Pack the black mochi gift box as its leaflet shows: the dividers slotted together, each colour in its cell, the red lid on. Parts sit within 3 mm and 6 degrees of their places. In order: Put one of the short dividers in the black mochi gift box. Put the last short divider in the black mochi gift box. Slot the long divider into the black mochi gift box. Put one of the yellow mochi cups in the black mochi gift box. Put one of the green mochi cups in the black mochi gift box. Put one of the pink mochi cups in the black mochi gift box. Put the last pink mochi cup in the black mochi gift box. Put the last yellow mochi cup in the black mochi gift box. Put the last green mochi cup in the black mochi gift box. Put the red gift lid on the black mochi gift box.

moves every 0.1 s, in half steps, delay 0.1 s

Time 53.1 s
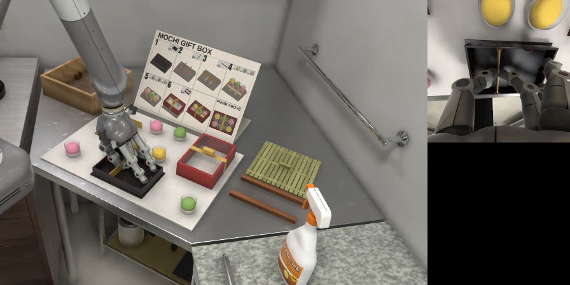C538 R454701469510599495589489457000t500486676i530596676m500509678r470605672e409543453

R500494500t500494500i500508496m500507500r500505497
R500486500t500496500i500517490m500506500r500512491
R500476500i500520487r500510493
R500464500i500516489r500509493
R499456502499498502500i500513490m500501500r500510492
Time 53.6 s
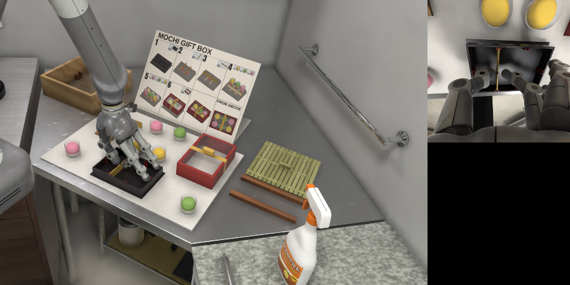C538 R454698469510599495589489456012t500481676i530610668m500516678r470614666e407542452

R494468517499486502500i500509493r500505495
R491488533498472499500r500505496
R485498552498456499500r500505496
R481500566500446500500i500501499r500505496
R480500568500442500500r500504496
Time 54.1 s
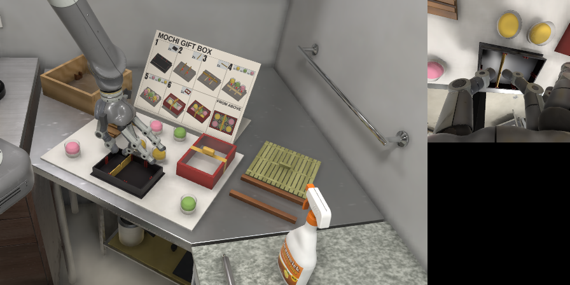C538 R452692476510599497596489476013t500481676i530624658m500517678r470621661e403538448

R480500568500440500500
R481500570502440501500r500502498
R481500570502440501500r500504496
R480500568502442501500
R479500570502442501500
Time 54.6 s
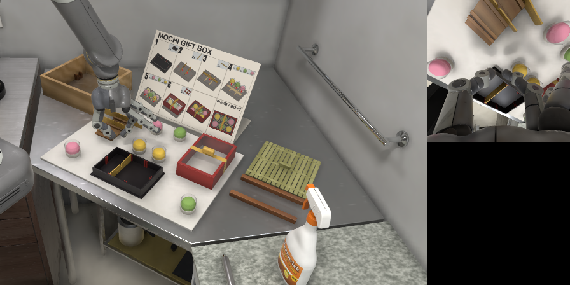C538 R447692495511599503594489533013t500481676i530624657m500517678r470622660e405541451

R481500570502440501500r500503497
R481500570502440501500
R482504567500444500500
R482506562500448500500
R486508544502462501500r500503497
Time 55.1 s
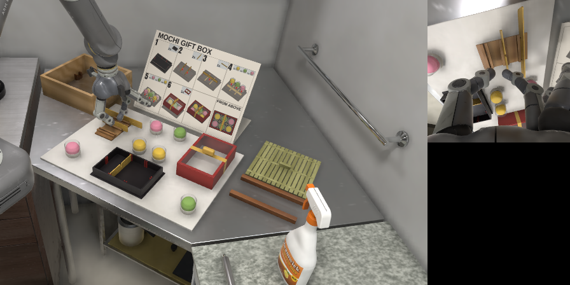C538 R441692515507599508561490578013t500481676i530624657m500517678r470621660e409545455

R495506526502478501500
R498504510502490501500
Rr500503497
hold
Rr500503497
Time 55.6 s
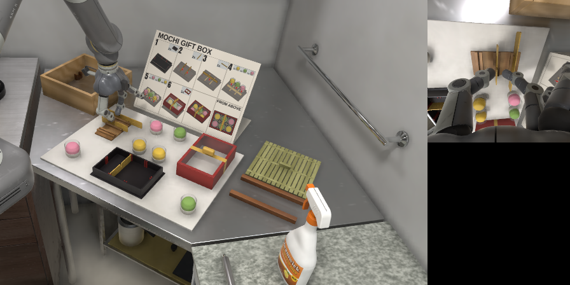C538 R439694522505599509543489589013t500481676i530624657m500517678r470620661e412548458

Rr500503497
Rr500503497
Rr500503497
Rr500503497
Rr500504496
hold
Rr500506495
R500508500
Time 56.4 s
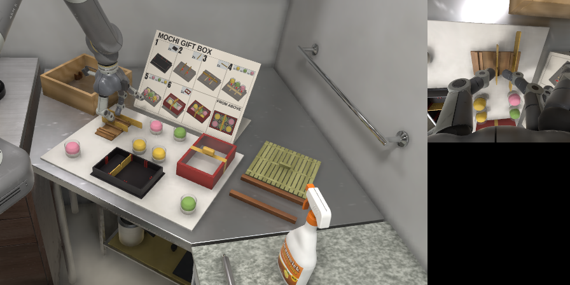C538 R439694522505599510544489589013t500481676i530624657m500517678r470615665e412548458

R500516500500498500500
R500526500r500505496
R501530498r500505496
R501524498r500505496
R500516500t500504500m500496500r500504496
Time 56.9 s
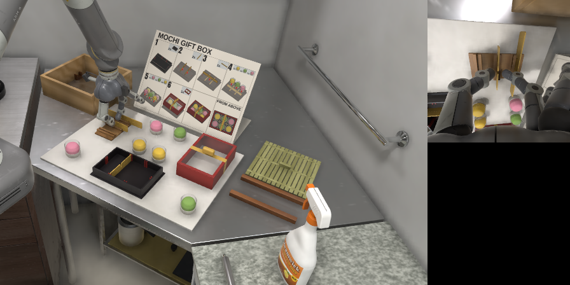C538 R439699522505599509543489590013t500481676i530624657m500517678r470621660e414550460

Rt500505500r500503497
R500502500m500495500
Rt500505500m500495500
Rt500505500m500495500
Rt500505500m500495500
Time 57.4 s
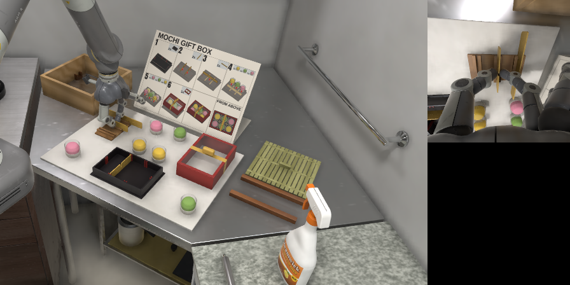C538 R439701522505599510543489590002t500486676i530624657m500511678r470624657e414552462

R500498500t500501500m500499500
R500488500t500503498i500498502m500494497r500498502
R500472500t500506496i500493506m500488494r500493506
R503448495500504500500t500509496i500493506m500486493
R508432484500512500500i500492506r500492506
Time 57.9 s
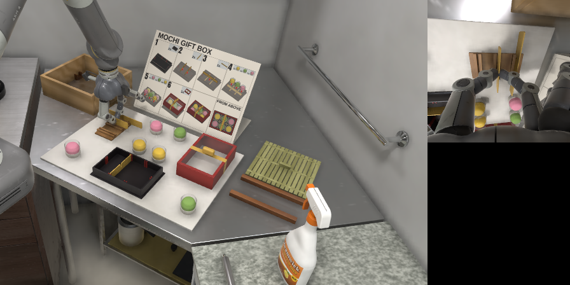C538 R439697521505599510543489589000t500488675i530621660m500509677r470621660e414550460

R518444460500530500500i500492506r500492506
R529470436500548500500i500492506r500492506
R535488424499560502500i500492505r500492505
R538496418497564501500i500492505r500492505
R538500416498564499500i500492505r500492505
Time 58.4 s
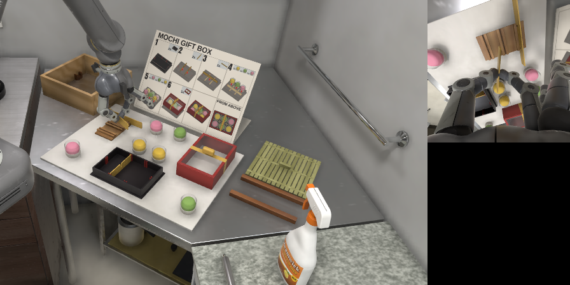C538 R446686506508599507575489565000t500488675i530608669m500509677r470609669e409540449

R538500416498564499500i500492505r500492505
R538500416498564499500i500493504r500492504
R540500417500564500500
R540502417500564500500
R539504415498564499500i500498501r500496501
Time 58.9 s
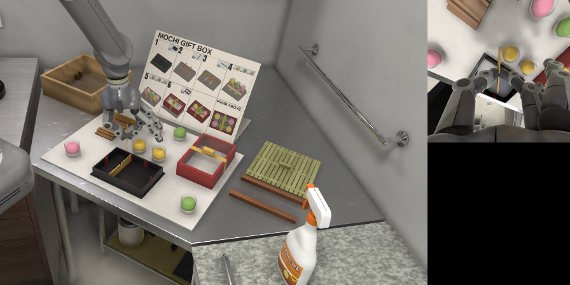C538 R457686483511599502599489508000t500489675i530599675m500509677r470598675e407537444

R538516416498562499500
R535528424498558499500
R528528445498542499500
R518522466498526499500
R507510485
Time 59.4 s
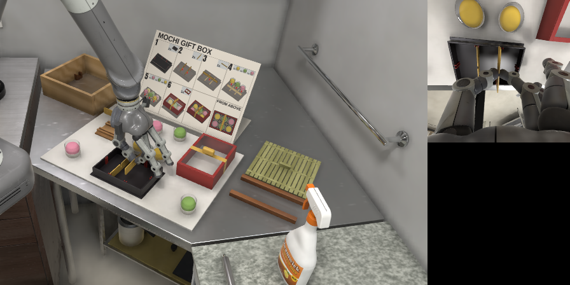C538 R466691464510599495591489459000t500489675i530598676m500509677r470594676e411538445

R502502496500502500500
hold
hold
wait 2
R500500500
hold
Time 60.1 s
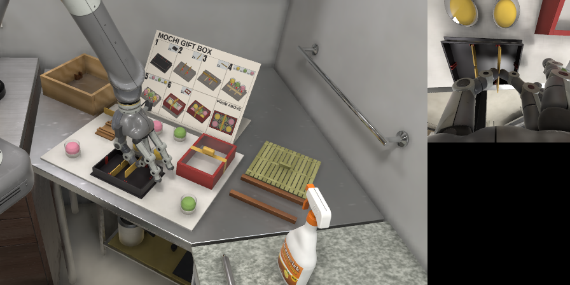C538 R467692463510599495589489457000t500489675i530598676m500509677r470594676e413539446

hold
R500502500
R498504499
R498506499500498500500
R500508500
R500510500
R500510500
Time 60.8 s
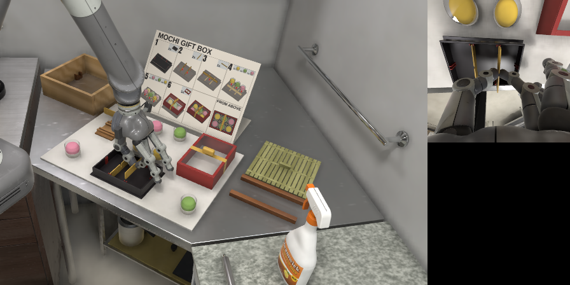C538 R467694463510599495590489457000t500489675i530598676m500509677r470594676e413540447

R500508500
R500508500
R500508500
R500508500
R500506500
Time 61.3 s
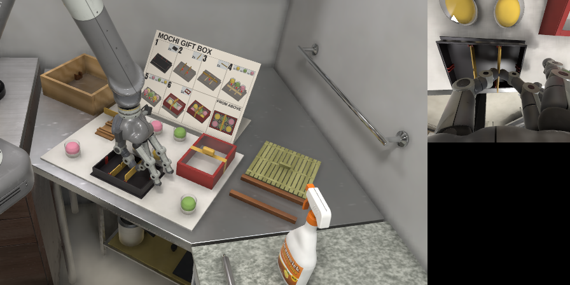C538 R466696463510599495590489457000t500489675i530598676m500509677r470594676e415541448

R500504500
hold
hold
hold
R500502500
R500506500
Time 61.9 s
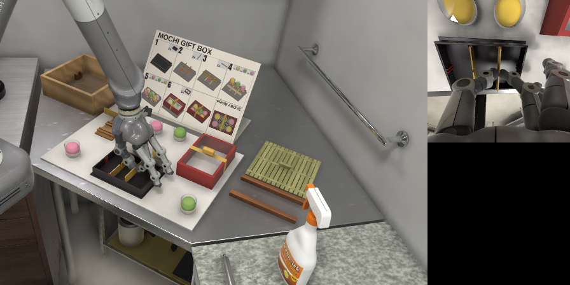C538 R467697463510599495590489457000t500489675i530598676m500509677r470594676e416542449

R500510500
R500512500
R500510500
R500508500
R500508500
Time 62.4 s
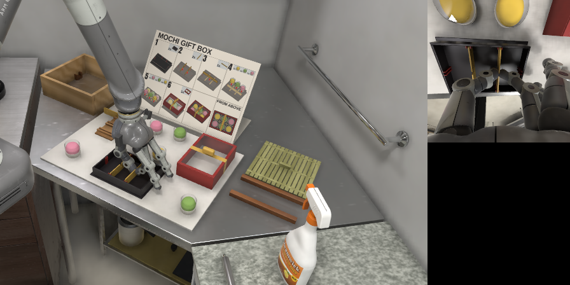C538 R466700463510599495590489457000t500489675i530598676m500509677r470594676e417543450

R500508500
R500506500
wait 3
Rt500504498m500494497
Rt500501500m500499500
Rt500498500m500501500
Rt500497500m500502500
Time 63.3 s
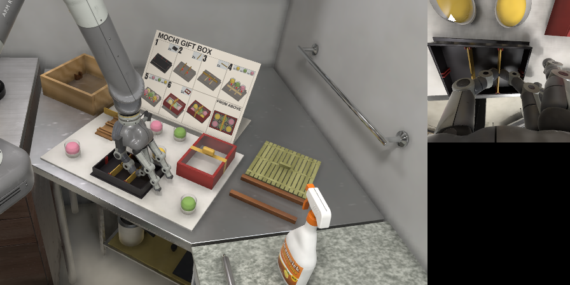C538 R466701463510599495590489457000t500488675i530598676m500510678r470594676e418544451

R500498500t500496500m500503500
R500494500t500494500i500508496m500506500r500509496
R500486500i500516491r500519490
R498476499i500516490r500518490
R500460500i500511492m500502500r500516489
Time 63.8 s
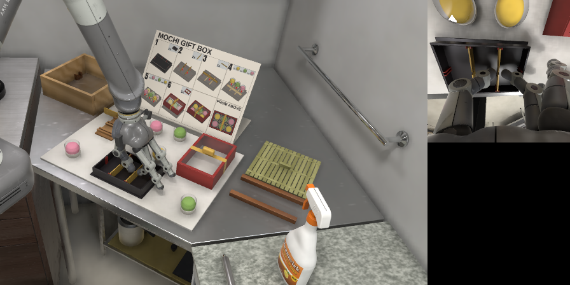C538 R466699463510599495590489457011t500482676i530609670m500516678r470607670e417543450

R498446504499504502500i500505496r500513491
R491458524497516501500i500507495r500510493
R485480548498530499500i500506495r500506495e465504519
R477494573498546499500i500511490r500502498e464520541
R473500587500556500500i500508493r500502498e456530557
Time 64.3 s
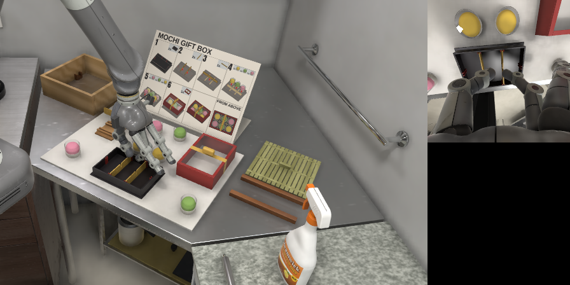C538 R464690470509599493581489443013t500481676i530617664m500517678r470622659e408539448

R471502592500558500500r500505496
R471502592500558500500i500503498
R471500592500558500500r500502498
R471500592500558500500
R471502592501558498500
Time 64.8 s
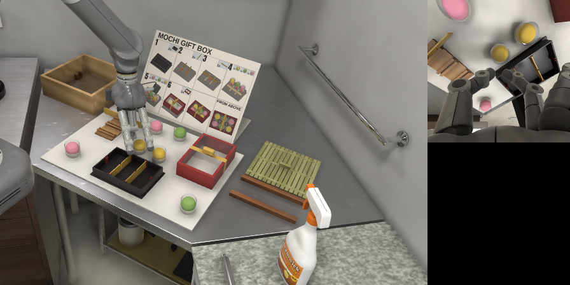C538 R456690495504599489537488408013t500481676i530625657m500517678r470625657e396549463

R472502590501558498500
R472502590502558501500
R473504591502558501500
R474510589500558500500
R474518580501554498500
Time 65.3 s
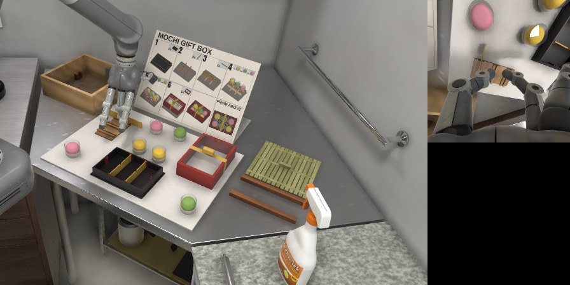C538 R447690521498599488481488403013t500481676i530625657m500517678r470625657e387564476

R482518558503538499500
R489514533502520501500
R499506513502508501500
hold
hold
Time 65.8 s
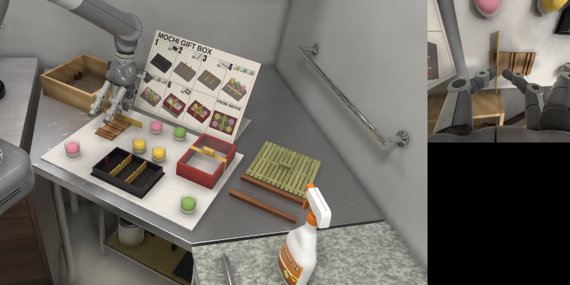C538 R444694532495599489457488411013t500481676i530625657m500517678r470624657e384574483

hold
hold
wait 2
R501506498
R501516498502500501500
R501526498
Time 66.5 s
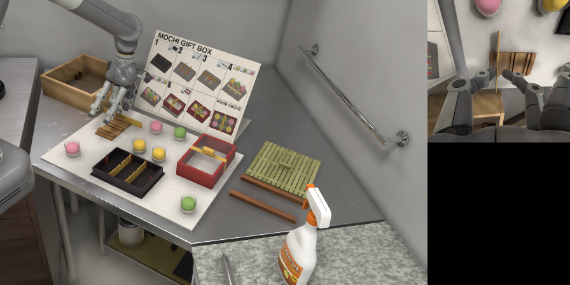C538 R444694532495599490457489410013t500481676i530625657m500517678r470624657e385574483

R501530498
R500524500
R500516500t500504500m500497500
Rm500496500
R500502500t500504500m500496500
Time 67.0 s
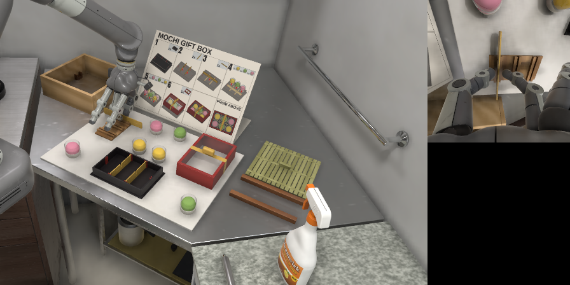C538 R444701532495599490457489410012t500481676i530625657m500517678r470624657e386577484

Rt500504500m500496500
Rt500504500m500496500
Rt500504500m500496500
Rt500504500m500496500
Rt500500499m500499500
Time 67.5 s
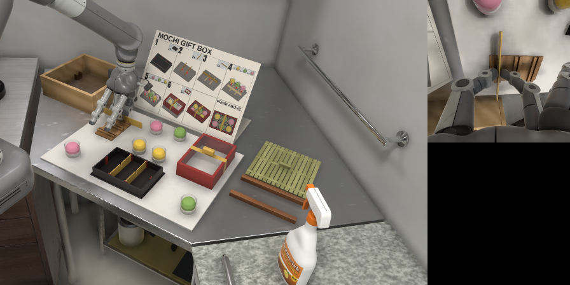C538 R444701532495599490457489410001t500487676i530625657m500511678r470625657e386578484

Rt500504498i500499501m500493497r500498502
Rt500508496i500495505m500487493r500493506
R500498500t500511496i500491507m500483492
R500488500t500510496i500492507m500485493r500492506
R501474498i500492506m500485493r500492506
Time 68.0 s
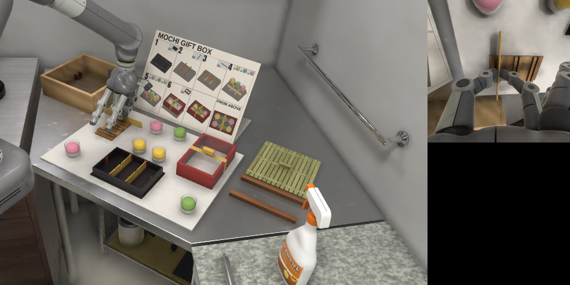C538 R444701532495599490457489410000t500488675i530620661m500509677r470619662e386577484

R502450492i500492506r500492506
R504432482i500492506r500492505
R512444450i500492505r500492505
R523468416i500495503r500492505
R528486396i500498501r500492505
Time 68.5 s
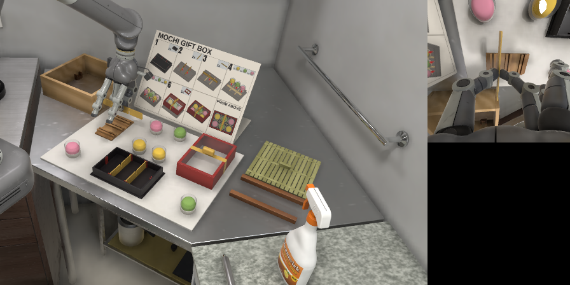C538 R445688526495599491457490410000t500489675i530608670m500509677r470607670e384568479

R530494388i500497502
R529500385
R529500385
R529500385
R528504387
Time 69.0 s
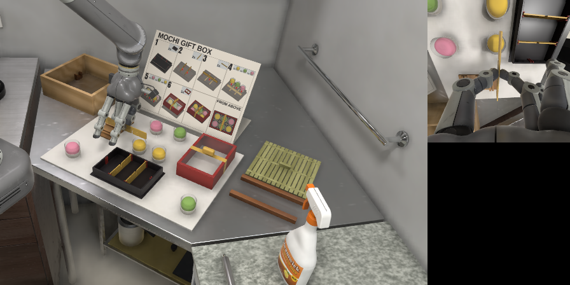C538 R453686496495599491457490410000t500489675i530603673m500509677r470600675e388555469

R529516390e538476476
R526528395e545486483
R520528423e534496494
R512520455498500499500e521502498
R504510482
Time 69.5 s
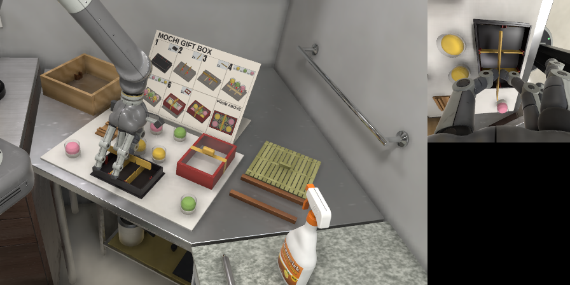C538 R460691468495599491457490410000t500489675i530603673m500509677r470600675e399549463

R500502496
hold
hold
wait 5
R502502501
R501504503502500501500
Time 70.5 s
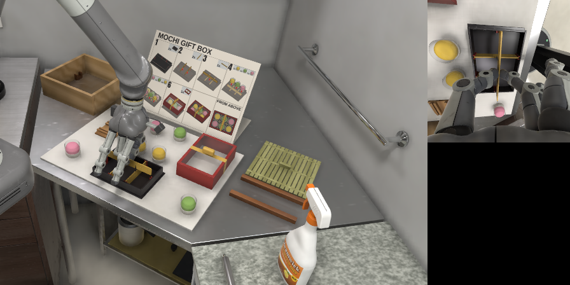C538 R461693465495599490457489410000t500489675i530603673m500509677r470600675e400550463

R501506503
R500506500
R500508500
R500508500
R500508500
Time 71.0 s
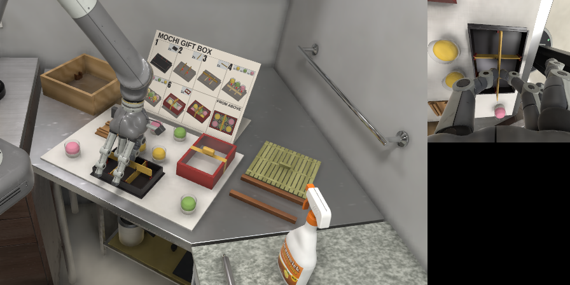C538 R461694466495599491457489410000t500489675i530603673m500509677r470600675e401550464

R500510500
R500510500
R500508500
R500506500
hold
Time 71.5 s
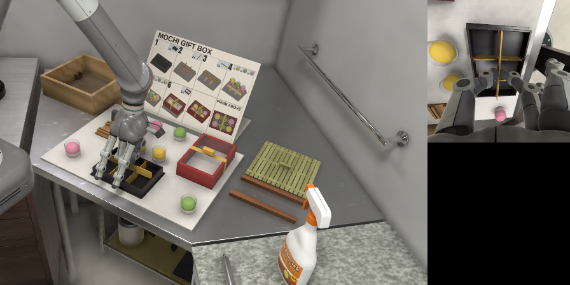C538 R461697466495599491457489410000t500489675i530603673m500509677r470600675e402552465

hold
hold
R500502500
R500506500
R500510500
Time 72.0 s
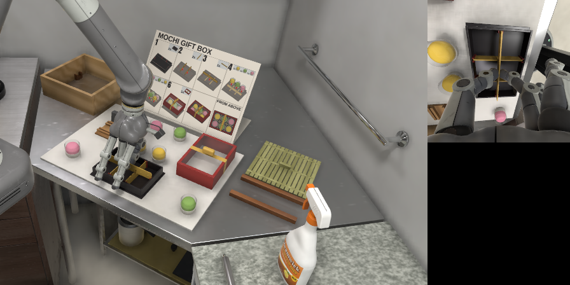C538 R461698466495599491457489410000t500489675i530603673m500509677r470600675e402552465

R500512500
R500510500
R500510500
R500510500
R500508500
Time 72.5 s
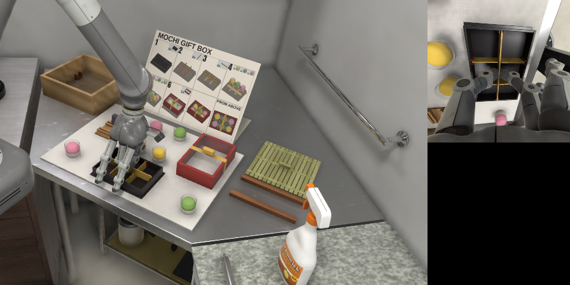C538 R461701466495599491457489410000t500489675i530603673m500509677r470600675e404554467

R500504500
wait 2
Rt500507497i500501499m500489495
Rt500502499i500501500m500496499
Rt500499500i500501500m500501500
Rt500498500i500499500m500502500
R500498500t500497500m500503500
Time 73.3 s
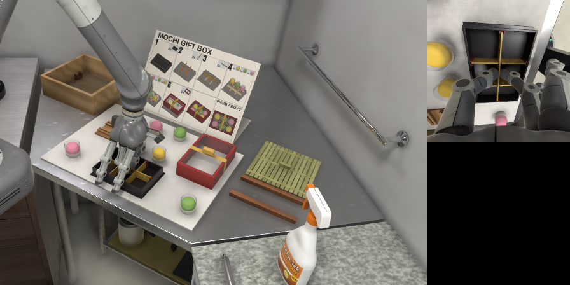C538 R461702466495599491457489410000t500487675i530605673m500511678r470600675e404555467

R500494500t500496500i500502499m500504500
R501484498t500494500i500517489m500505500r500512493
R500472500i500516489r500515491
R499452502t500488500i500517487m500511500r500513491
R500438509500494500500t500482500i500511491m500518500r500509494
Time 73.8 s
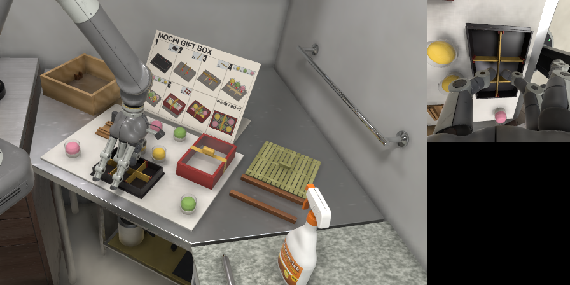C538 R461697466495599491457490410012t500481675i530612667m500516678r470612668e403552465

R502452529503476499500t500480500i500510492m500520500r500506496
R506478553503456499500i500506495
R509496570504444500500t500492500r500506495
R510504579507438499500r500508493
R510506579507436499500i500501499
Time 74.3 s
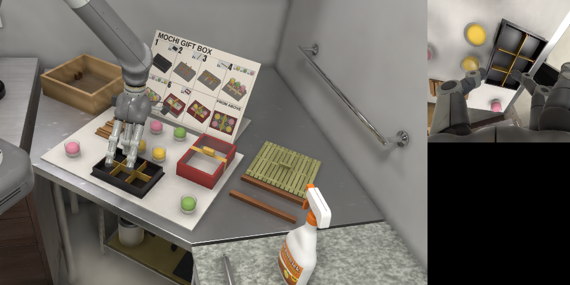C538 R462688479498600493491493401053t500461676i530624658m500537678r470619661e399548461

R510506575507440499500
R507506556506456501500
R505504533504474500500
R502500514
R501500503502498501500
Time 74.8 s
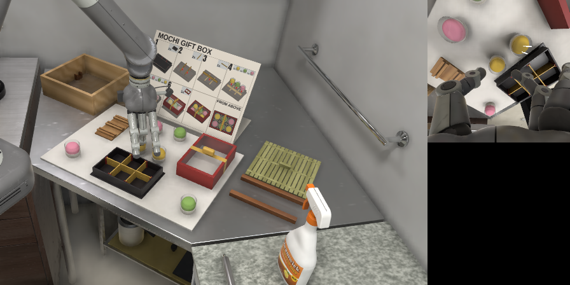C538 R464690494501600497533497406054t500460676i530625657m500538678r470625657e403550463

R500500500
hold
hold
R500508500
R503516499
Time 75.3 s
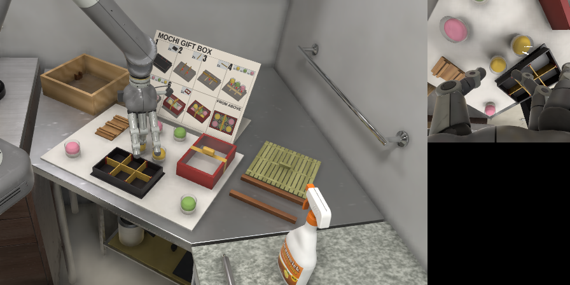C538 R464690494500600498533498406054t500460676i530625657m500538678r470625657e404550463

R503526499
R500530500
R500524500
R500514500t500504500m500496500
R500506500t500510500m500489500
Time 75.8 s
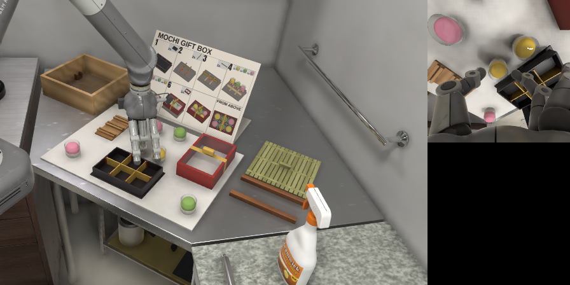C538 R465696494500600497533497406054t500460676i530625657m500538678r470625657e406553466

Rt500503500i500499501m500496500r500499501
Rt500502500i500501500m500499500r500500501
Rt500501500i500499500m500498500
Rt500505499i500497503m500492498r500497503
Rt500508498i500493506m500488497r500493506
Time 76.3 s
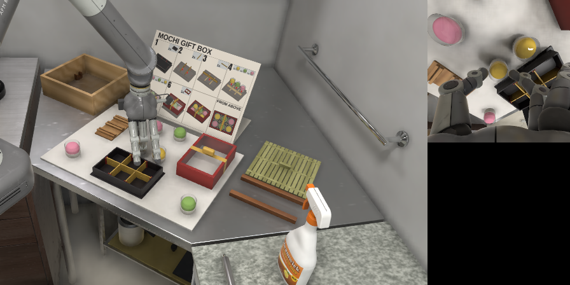C538 R465697494500600498533498406044t500465676i530623658m500532678r470624658e406554466

Ri500492506m500488497r500491508
Rt500508498i500491507r500491507
R500488500i500492506r500492506
R499472497i500492505r500494504
R491446487i500494504
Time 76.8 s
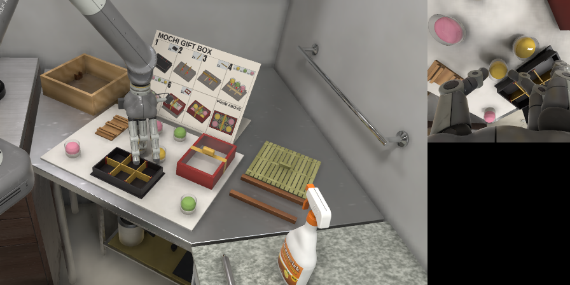C538 R465695494500600498533498406041t500466675i530611668m500530677r470610669e406553466

R478430472498500499500i500494503r500500499
R454446446i500494504r500502498
R439474428
R447492438i500495503
R467498461i500499500
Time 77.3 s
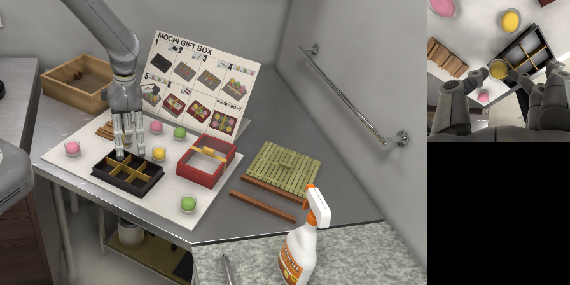C538 R454683481501600498533497406041t500466675i530603673m500530677r470602674e397541452

R486500483
Ri500499500
Ri500497501
hold
Ri500496502
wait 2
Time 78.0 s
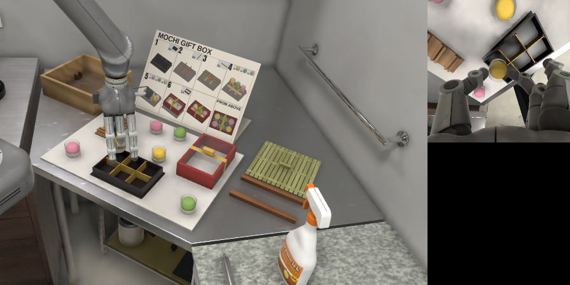C538 R451683478501600497533497406041t500466675i530597675m500530677r470602674e395538449

R500512500
R499524502
R499534502
R500540500
R501540498
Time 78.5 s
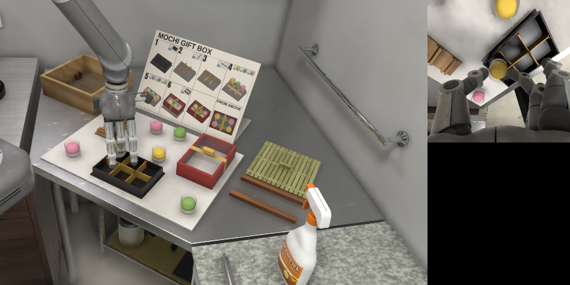C538 R451689478501600497533497406041t500466675i530596676m500530677r470602674e397541452

R500534500
R500524500
R500514500
R500506500
hold
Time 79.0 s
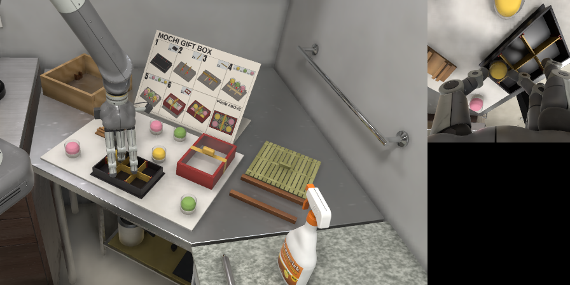C538 R451696478501600497533497406041t500466675i530596676m500530677r470602674e401545457

hold
R500500500500498500500t500504499i500499500m500494499r500503498
Rt500499500i500501500m500499500r500501500
Rt500498500i500501500m500501500
Rt500497500m500503500
R500498500t500496500i500499500m500504500
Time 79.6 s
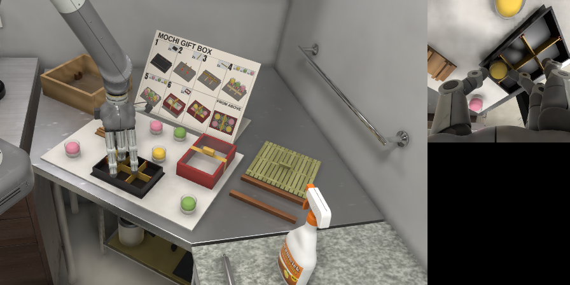C538 R451696478501600497534497406043t500465675i530597676m500532678r470602674e401545457

R500494500i500501499m500504500
R500486500i500513493m500503500r500510494
R501476498t500498500i500517490m500502500r500516489
R510468492501500498500i500520487r500515489
R524464480i500514490m500501500r500513490
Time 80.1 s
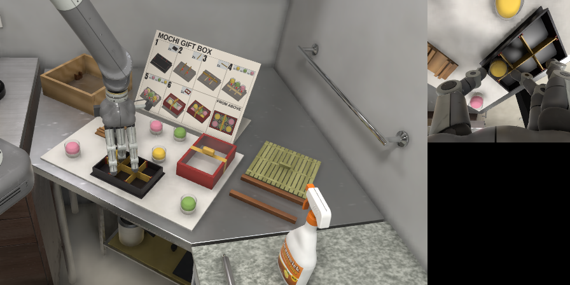C538 R451693478501600497534497406051t500462675i530606671m500536678r470610669e399543455

R552476460503500495500i500512491r500505495
R578494441503500493500i500507494r500508493
R588502433503502493500r500505496
R594502431502502490500i500502498
R593502428503500488500r500503497
